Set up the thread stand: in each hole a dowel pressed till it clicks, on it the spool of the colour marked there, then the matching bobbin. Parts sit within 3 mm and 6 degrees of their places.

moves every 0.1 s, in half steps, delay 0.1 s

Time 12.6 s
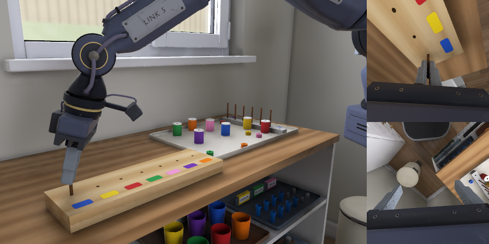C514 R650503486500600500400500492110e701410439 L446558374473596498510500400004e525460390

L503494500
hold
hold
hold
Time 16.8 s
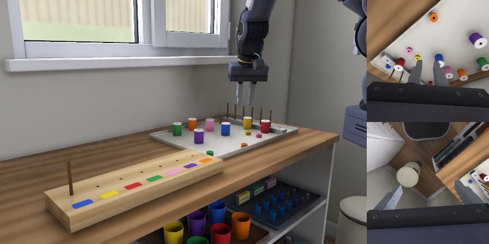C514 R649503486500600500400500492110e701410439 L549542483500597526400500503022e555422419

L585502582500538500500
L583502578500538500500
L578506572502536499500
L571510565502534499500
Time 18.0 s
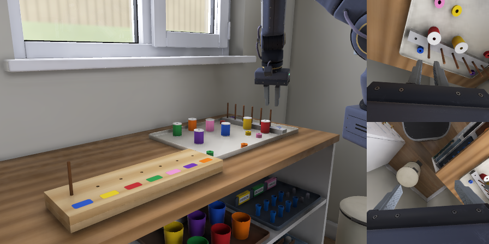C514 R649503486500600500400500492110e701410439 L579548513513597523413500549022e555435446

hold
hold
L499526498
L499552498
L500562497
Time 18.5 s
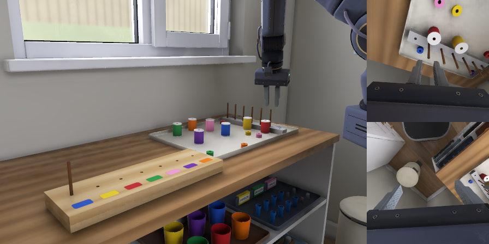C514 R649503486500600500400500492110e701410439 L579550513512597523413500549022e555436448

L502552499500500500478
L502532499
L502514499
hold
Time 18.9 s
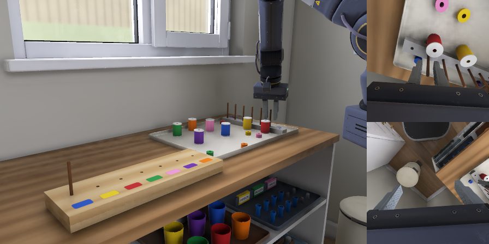C514 R649503487500600500400500492110e701410439 L579561513513597522413500549022e555443454

hold
hold
hold
hold
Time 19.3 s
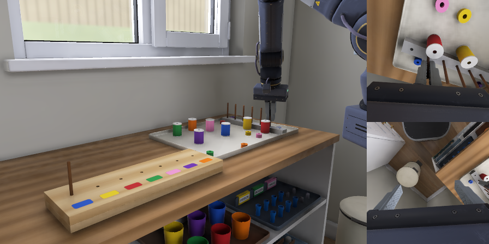C514 R649503486500600500400500492110e701410439 L579561513513597523413500549004e555443454

hold
L500476497
L500450497
L497422492500498500500
L488412484500492500500
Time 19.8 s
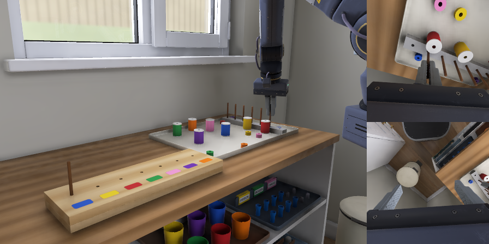C514 R649503487500600500400500492110e701410439 L578555513513597523413500549004e555440452

L465422461500482500500
L442442439500472500500
L429470425500466500500
L423488420500462500500
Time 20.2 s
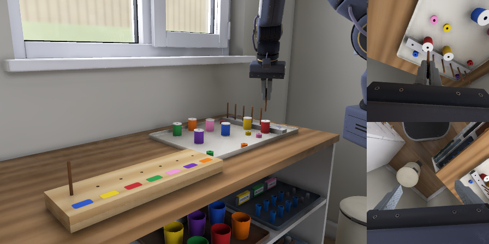C514 R649503486500600500400500492110e701410439 L569540503509596525406500535004e555429437

L422500418500462500500
L419502418500462500500
L422502418500462500500
L420502415500460500500
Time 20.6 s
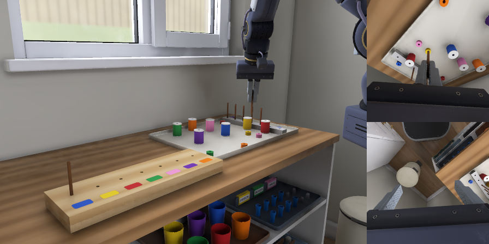C514 R649503486500600500400500492110e701410439 L553540487502596526400500508004e556423424

L420504415498460501500
L422504418498462501500
L422504418500462500500
L420502415500460500500
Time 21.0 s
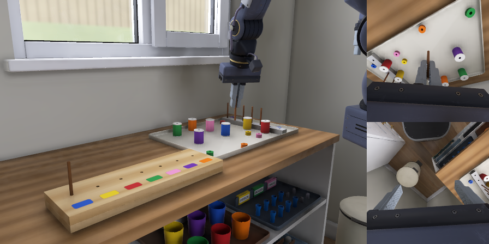C514 R649503486500600500400500492110e701410439 L536542469495597526402500480004e557420414

L420502415500460500500
L420502415498462501500
L422502415498462501500e489506471
L422502415501462502500
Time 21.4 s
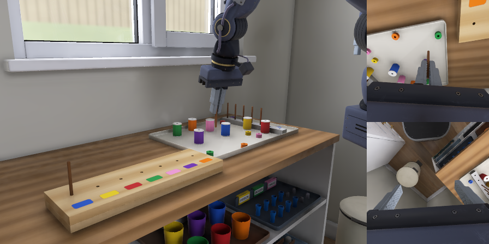C514 R649503486500600500400500492110e701410439 L519543451488597523412500453004e556420408

L422504415501462502500
L424504417500462500500
L422504415500462500500
L421502414500462500500
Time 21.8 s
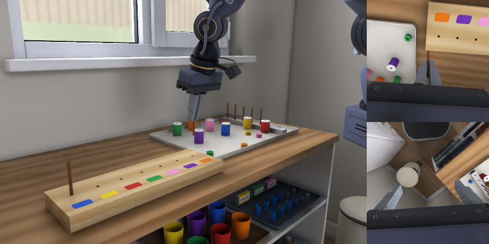C514 R649503486500600500400500492110e701410439 L502544434482597519428501430004e553422402

L421502414498460501500
L424502414498460501500
L424502414500462500500
L424502414501462502500
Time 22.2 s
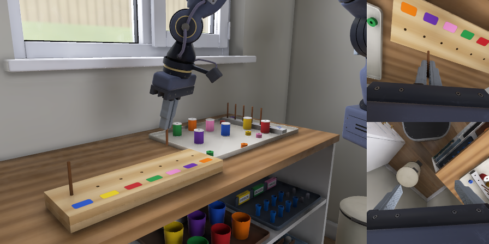C514 R649503486500600500400500492110e701410439 L484545414477597512454500411004e546428398

L424504414501462502500
L424504417498462501500
L426504417498462501500
L434506424500464500500
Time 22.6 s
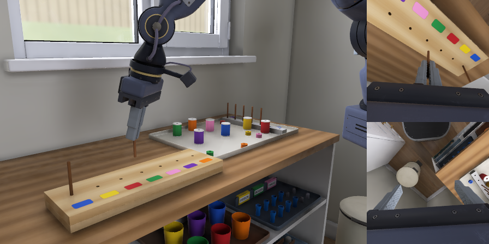C514 R649503486500600500400500492110e701410439 L469546398475597506477500403004e541433396

L444510432500468500500
L454514442498474501500
L467514460500484503500
L478514476501490502500
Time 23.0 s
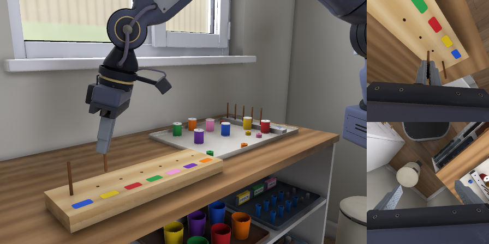C514 R649503486500600500400500492110e701410439 L458548385474597500498500400004e534442394

L489510488
L494508495500498500500
hold
hold
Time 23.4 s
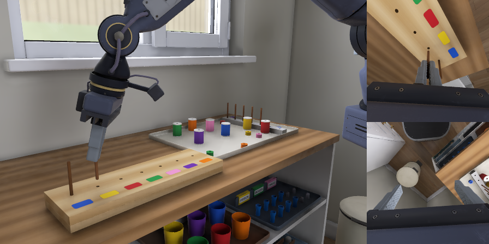C514 R649503486500600500400500492110e701410439 L455551382474597500501501400004e532446393

hold
L503508498
L503518498
L502520499
L503516500
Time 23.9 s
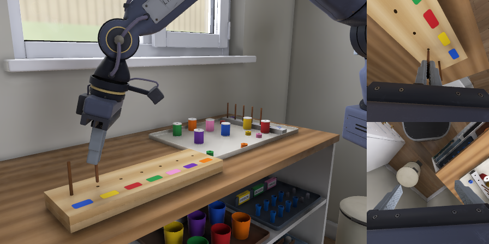C514 R649503486500600500400500492110e701410439 L455553382474597500501501400004e531447393

L503512500
L504512499
L502508499
hold
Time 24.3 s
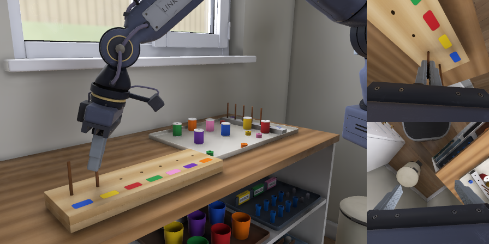C514 R649503486500600500400500492110e701410439 L455556383474596500501500400004e530449393

hold
L502512499
L502522499
L502536499
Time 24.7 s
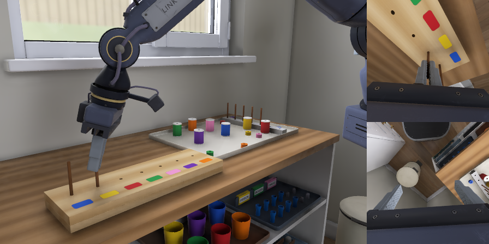C514 R649503486500600500400500492110e701410439 L455556382474597500501501400004e530449393

L503548500
L503546500
L502542499
L502518499
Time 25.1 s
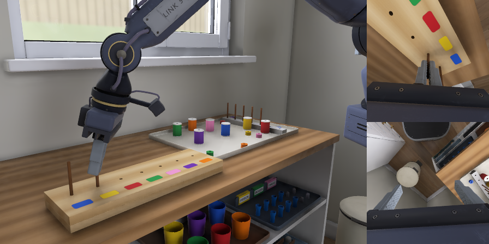C514 R650503486500600500400500492110e701410439 L455558383473596500501500400004e529451393

L504498499
L504494499
hold
hold
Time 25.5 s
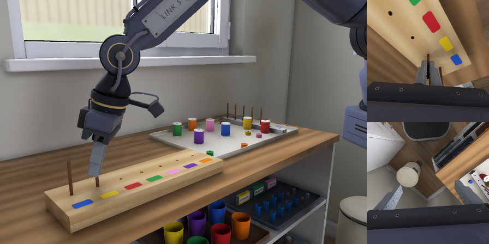C514 R649503486500600500400500492110e701410439 L455559382474597500501500400004e529450393

hold
L503494498500500500517
hold
hold
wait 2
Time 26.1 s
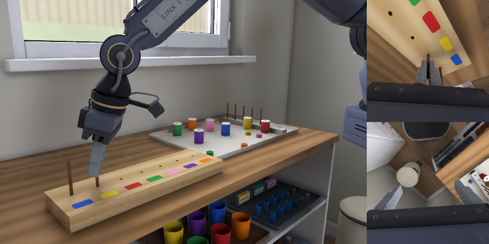C514 R649503486500600500400500492110e701410439 L455558383473596500501500400004e529450393

hold
L502496499
hold
hold
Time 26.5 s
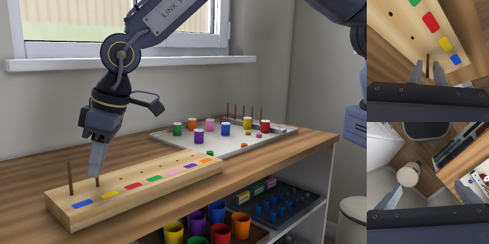C514 R649503486500600500400500492110e701410439 L455558382474596500501500400021e529450393

hold
L502474499
L503448500
L506420505500502500500
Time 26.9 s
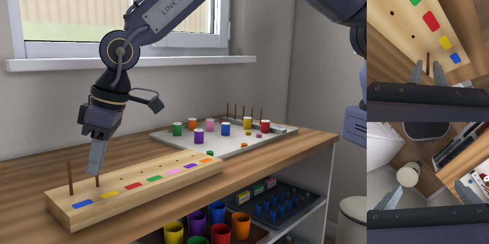C514 R649503486500600500400500492110e701410439 L455555382474596500501500400021e530449393

L516412516500504500500
L536422541500510500500
L559444566500516500500
L573470585500522500500
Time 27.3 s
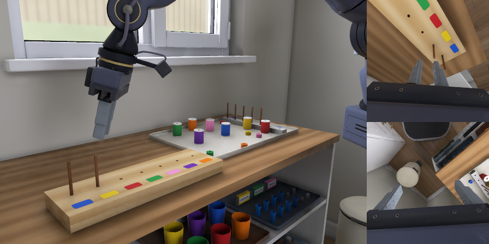C514 R649503486500600500400500492110e701410439 L460539388474596501496500400021e537438396

L578488589500524500500e544454518
L577500588500524500500e536464513
L578504589500522500500
L577504588502522499500
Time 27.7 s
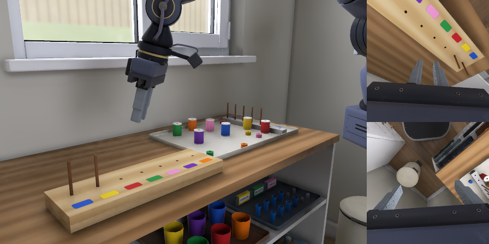C514 R649503486500600500400500492110e701410439 L476537407474596505479500402021e547427400

L578504589500524497500
L578502589499524498500
L577504588500522500500
L576504586500522500500
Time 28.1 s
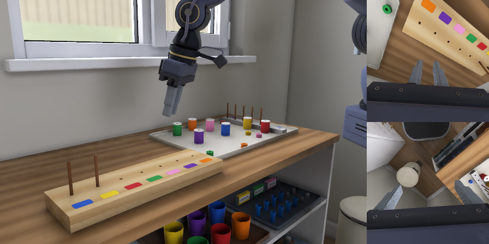C514 R649503486500600500400500492110e701410439 L492538427476597509463500407021e553422405

L577504588502522499500
L577502588502524499500
L578502589500524500500
L577504588500522500500
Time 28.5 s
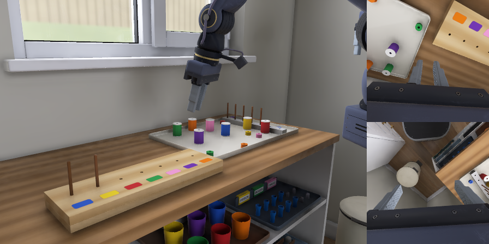C514 R649503486500600500400500492110e701410439 L507539445478597513448500414021e557419409

L580504588500522500500
L579504586500524500500
L578502589502524499500
L580504588502522499500
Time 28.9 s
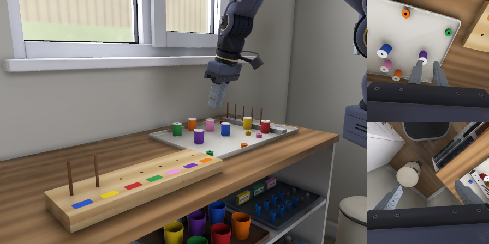C514 R649503486500600500400500492110e701410439 L523540464480597517435499424021e560419417

L580504588500522500500
L579502586500524500500e504512547
L578502589500524500500
L578502589502524499500
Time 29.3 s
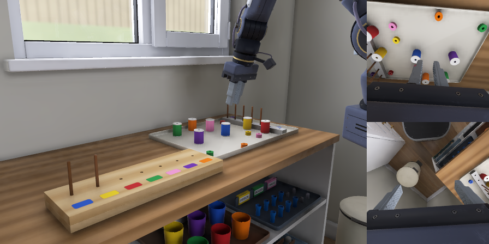C514 R649503486500600500400500492110e701410439 L541541486484597520422500438021e561421429

L580504588500524500500
L579504586500522500500
L578504585501522502500
L574506580503522500500
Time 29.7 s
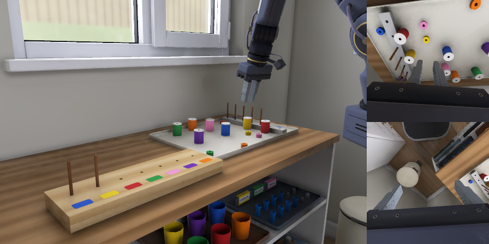C514 R649503487500600500400500492110e701410439 L555542502487597522414500450021e564424439

L571508572502522499500
L557512555500516500500
L542514541500512500500
L525516529
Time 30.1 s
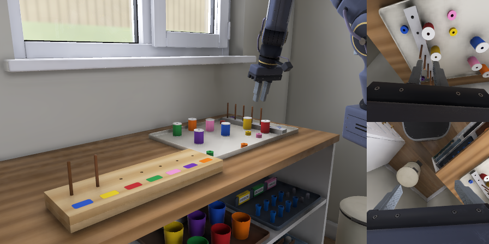C514 R649503486500600500400500492110e701410439 L569545516490597523408499462021e567429450

L513514518502504499500
L504508509
L501504504
hold
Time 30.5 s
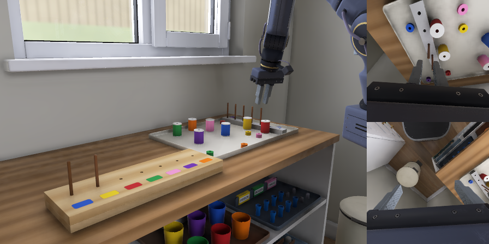C514 R649503486500600500400500492110e701410439 L571548520491597524407500465021e568432454

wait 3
L500498497
hold
L500498497
L500498497
hold
hold
L502526496
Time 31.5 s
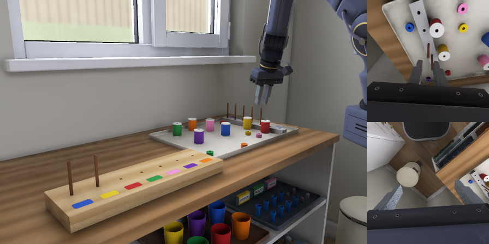C514 R649503486500600500400500492110e701410439 L571548520491597524407500464021e568432454

L502552496
L503564498e502538538
L502554499500500500478
L502534499
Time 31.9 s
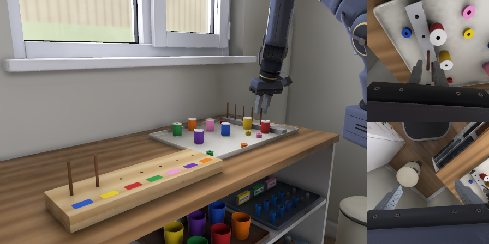C514 R649503487500600500400500492110e701410439 L571558520491597524407500464021e569437460

L502514499
hold
hold
hold
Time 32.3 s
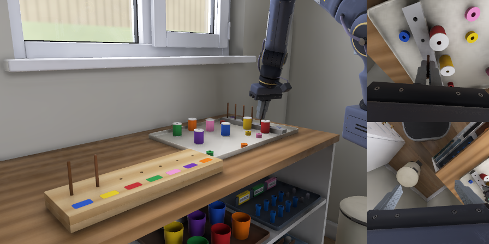C514 R649503486500600500400500492110e701410439 L571561520491597524407500464005e569440462

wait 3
L502476499
L500450497
L492426489501498502500
L481420474500494500500
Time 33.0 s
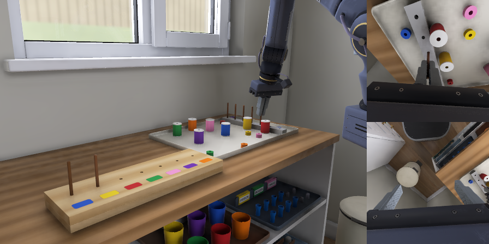C514 R649503487500600500400500492110e701410439 L571555520491597524407500464004e568434457

L462432451500488500500
L443456430500480500500
L432478418500478500500
L427490412500476500500
